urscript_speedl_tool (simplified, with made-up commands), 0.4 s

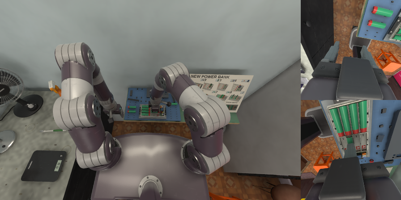R 34 790 370, 1 100 0, 3 0 100, 0. L -230 747 313, 0 100 0, 100 0 -3, 70. Base. Camera 1732, 0 86 50, 100 0 0

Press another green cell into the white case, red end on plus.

right: speedl(in_tool([-0.001, 0.001, 0.020, 0.00, 0.00, 0.00]), a=5)
right: rq_move(255)
left: speedl(in_tool([0.000, 0.000, 0.000, 0.00, 0.00, 0.00]), a=5)
left: rq_move(66)
set_base([0.000, 0.000, 0.000])
